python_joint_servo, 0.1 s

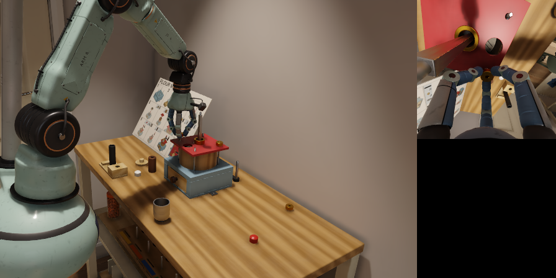R joints -15 17 108 -2 49 -153, 430 114 184, -1 0 -100, -98 18 1, 19, tips 0 -16 146, 15 9 146, -16 9 146. Torso joints 283. Base. Camera -203 -941 641, 54 76 -36, 82 -57 5
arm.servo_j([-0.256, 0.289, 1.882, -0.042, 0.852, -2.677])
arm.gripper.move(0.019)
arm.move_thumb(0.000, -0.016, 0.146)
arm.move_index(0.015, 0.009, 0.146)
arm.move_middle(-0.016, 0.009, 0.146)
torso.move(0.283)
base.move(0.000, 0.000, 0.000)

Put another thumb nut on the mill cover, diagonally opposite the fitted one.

arm.servo_j([-0.256, 0.297, 1.887, -0.043, 0.838, -2.677])
arm.gripper.move(0.004)
arm.move_thumb(0.000, -0.005, 0.141)
arm.move_index(-0.001, 0.001, 0.137)
arm.move_middle(0.001, 0.001, 0.137)
